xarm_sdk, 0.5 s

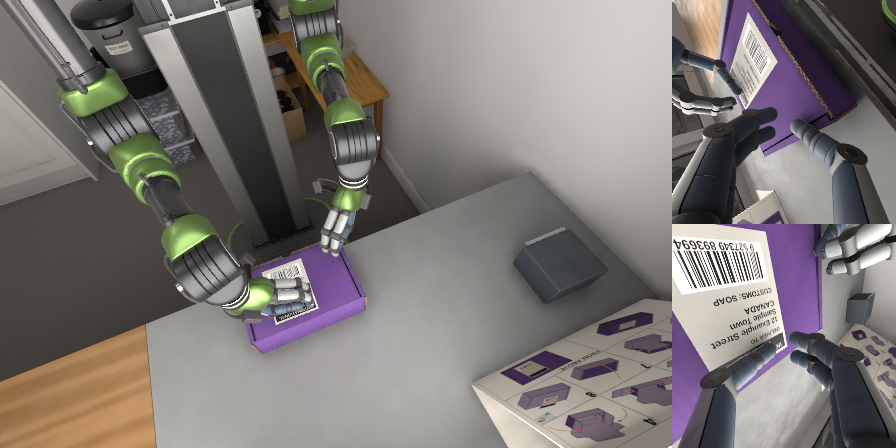R 498 -11 106, 8 69 -72, 8 72 69, 15, tips 0 -17 146, 12 14 147, -12 14 146. L 410 95 103, 45 -55 -71, -45 55 -71, 15, tips 0 16 145, 12 -16 147, -12 -16 146. Base. Camera 780 5 753, -54 15 -83, 38 92 -8
right.set_servo_cartesian([497.6, -11.1, 106.0, 136.2, -0.1, 173.4])
right.set_gripper_position(98)
right.move_thumb(0.0, -17.4, 145.7)
right.move_index(11.5, 14.5, 146.7)
right.move_middle(-11.5, 13.9, 146.2)
left.set_servo_cartesian([409.7, 95.2, 103.5, -134.9, 0.2, -140.7])
left.set_gripper_position(101)
left.move_thumb(0.0, 16.0, 145.0)
left.move_index(11.5, -15.9, 147.1)
left.move_middle(-11.5, -16.3, 146.3)
base.move(0.0, 0.0, 0.0)

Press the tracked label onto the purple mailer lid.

right.set_servo_cartesian([412.6, 3.7, 101.7, 136.1, -0.3, 173.4])
right.set_gripper_position(142)
right.move_thumb(0.0, -23.4, 147.6)
right.move_index(11.5, 15.1, 146.4)
right.move_middle(-11.5, 14.1, 146.3)
left.set_servo_cartesian([409.2, 95.4, 98.0, -134.7, 0.0, -140.6])
left.set_gripper_position(207)
left.move_thumb(0.0, 32.0, 149.0)
left.move_index(11.5, -16.6, 146.7)
left.move_middle(-11.5, -16.6, 146.3)
base.move(0.0, 0.1, 0.0)
